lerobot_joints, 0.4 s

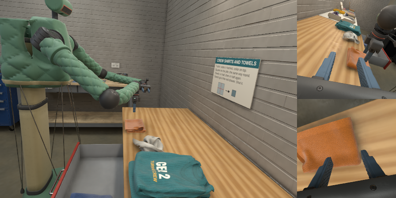R joints 52 27 -76 104 54 -100 76, 662 -10 916, -1 -13 -99, 7 99 -13, 60. L joints 38 49 -50 87 139 -60 -85, 790 226 1031, 3 -98 -18, -100 -5 8, 45. Torso joints 873. Base. Camera 542 -1461 1387, 16 96 -24, 99 -14 7
{"right_j1.pos": 52.3, "right_j2.pos": 26.6, "right_j3.pos": -76.4, "right_j4.pos": 103.6, "right_j5.pos": 54.4, "right_j6.pos": -99.8, "right_j7.pos": 75.7, "right_grip.pos": 54, "left_j1.pos": 37.7, "left_j2.pos": 48.8, "left_j3.pos": -49.7, "left_j4.pos": 87.2, "left_j5.pos": 139.3, "left_j6.pos": -59.9, "left_j7.pos": -85.2, "left_grip.pos": 41, "t1.pos": 873.0, "forward.pos": 0.0, "left.pos": 0.0, "turn_left.pos": 0.0}

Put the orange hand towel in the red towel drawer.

{"right_j1.pos": 52.1, "right_j2.pos": 24.7, "right_j3.pos": -77.1, "right_j4.pos": 101.4, "right_j5.pos": 53.7, "right_j6.pos": -99.8, "right_j7.pos": 76.0, "right_grip.pos": 54, "left_j1.pos": 35.0, "left_j2.pos": 46.9, "left_j3.pos": -46.8, "left_j4.pos": 84.8, "left_j5.pos": 144.6, "left_j6.pos": -62.5, "left_j7.pos": -94.4, "left_grip.pos": 41, "t1.pos": 873.0, "forward.pos": 0.0, "left.pos": 0.0, "turn_left.pos": 0.0}
